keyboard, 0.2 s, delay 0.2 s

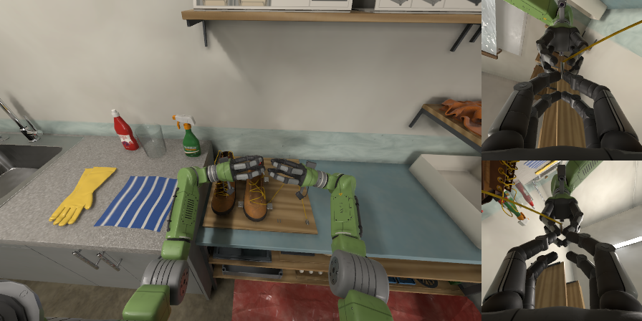R 117 439 452, -97 -21 13, -3 -41 -91, 14, tips 18 -15 147, 18 15 146, -18 15 147, -18 -15 146. L 69 429 458, 97 -21 7, 3 41 91, 1, tips 18 8 146, 18 -8 146, -18 -7 146, -18 5 146. Base. Camera 730, 0 67 74, 100 -1 0

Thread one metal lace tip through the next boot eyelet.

R> a8 f2 L> x1
